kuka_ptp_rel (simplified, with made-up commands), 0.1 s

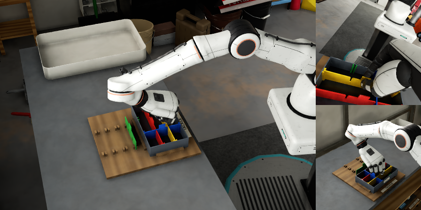R joints -6 58 58 -63 139 134, 612 -22 78, -9 -25 -96, -99 -5 10, 0, tips 21 56 176, 23 79 178, 9 64 89, -14 61 79, -31 59 72. Torso joints 506. Base. Camera 745 1102 1175, -7 -73 -68, -100 9 0

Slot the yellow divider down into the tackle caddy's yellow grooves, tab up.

GRIP(2.8)
SET_thumb({thumb_x -0.5, thumb_y -3.4, thumb_z 0.0})
SET_index({index_x -0.5, index_y 2.7, index_z 0.0})
SET_middle({middle_x 0.0, middle_y -0.5, middle_z 2.6})
SET_ring({ring_x 0.1, ring_y -1.2, ring_z 2.7})
SET_little({little_x -0.3, little_y -1.0, little_z 2.0})
